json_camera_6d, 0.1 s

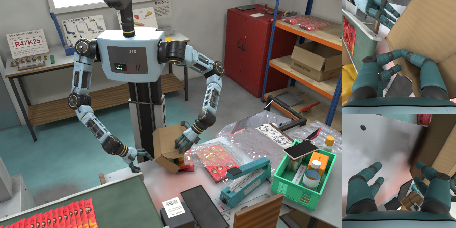R -139 261 1492, 69 52 50, 61 -79 -1, 69, tips 19 -43 131, 19 42 132, -19 43 131, -19 -43 131. L 35 181 1442, -64 73 23, 48 15 87, 0, tips 20 6 125, 19 -2 123, -19 -2 124, -19 10 129. Base. Camera 1114, -5 -83 -56
{"right": {"position": [-0.139, 0.261, 1.492], "rotation": [-0.396, -0.312, 0.864, 0.608, -0.794, -0.007], "gripper": 0.069, "thumb": [0.019, -0.043, 0.131], "index": [0.019, 0.042, 0.132], "middle": [-0.019, 0.043, 0.131], "ring": [-0.019, -0.043, 0.131]}, "left": {"position": [0.035, 0.181, 1.442], "rotation": [-0.598, -0.665, 0.447, 0.478, 0.152, 0.865], "gripper": 0.000, "thumb": [0.020, 0.006, 0.125], "index": [0.019, -0.002, 0.123], "middle": [-0.019, -0.002, 0.124], "ring": [-0.019, 0.010, 0.129]}, "base": [0.000, 0.000, 0.000]}

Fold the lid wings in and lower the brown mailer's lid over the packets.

{"right": {"position": [-0.139, 0.261, 1.492], "rotation": [-0.396, -0.311, 0.864, 0.609, -0.793, -0.007], "gripper": 0.069, "thumb": [0.019, -0.043, 0.131], "index": [0.019, 0.043, 0.132], "middle": [-0.019, 0.043, 0.132], "ring": [-0.019, -0.043, 0.132]}, "left": {"position": [0.019, 0.170, 1.472], "rotation": [-0.442, -0.552, 0.707, 0.685, 0.302, 0.663], "gripper": 0.000, "thumb": [0.019, -0.007, 0.116], "index": [0.019, 0.022, 0.107], "middle": [-0.019, 0.022, 0.105], "ring": [-0.019, -0.024, 0.103]}, "base": [0.000, 0.000, 0.000]}
